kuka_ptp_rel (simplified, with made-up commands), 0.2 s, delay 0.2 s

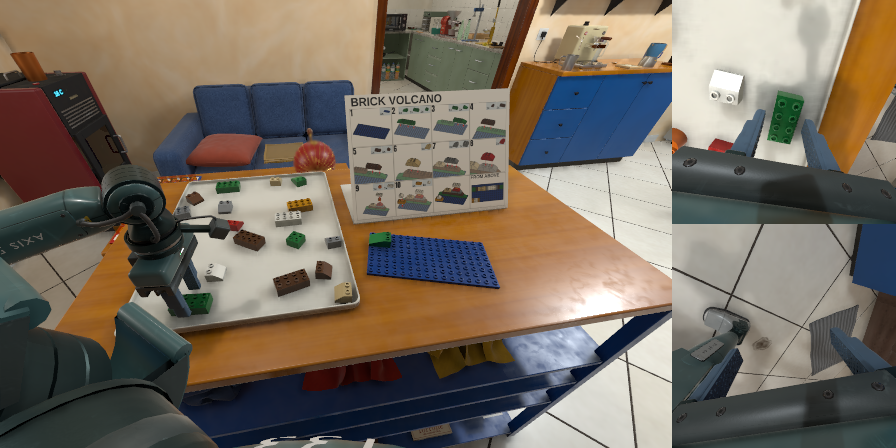R joints 28 51 -123 86 -126 31 -67, 6 -339 481, -43 0 -90, -69 -64 33, 110. L joints 111 114 -112 137 -97 95 -30, 230 413 895, -1 0 -100, -82 -58 1, 46. Torso joints 354. Base. Head 30 39. Camera 103 43 1293, 67 39 -63, 50 -86 0

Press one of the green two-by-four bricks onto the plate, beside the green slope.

; hold
